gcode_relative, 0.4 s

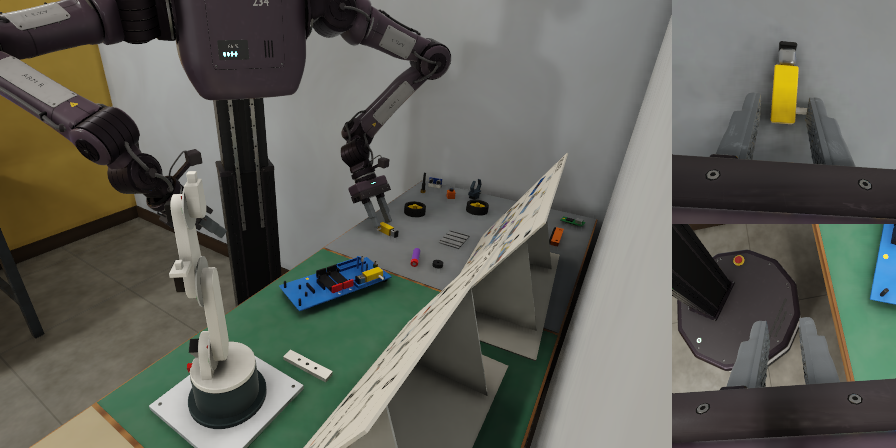R 319 -137 147, -30 57 -76, 89 46 -1, 23. L 204 321 30, 55 17 -82, 30 -95 0, 35. Base. Camera 1122 -178 546, -83 33 -45, 36 93 0

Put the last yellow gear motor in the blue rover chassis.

T2 G91 G1 X0.3 Y-0.6 Z0.1 A0.0 B0.0 C0.0 S8.8
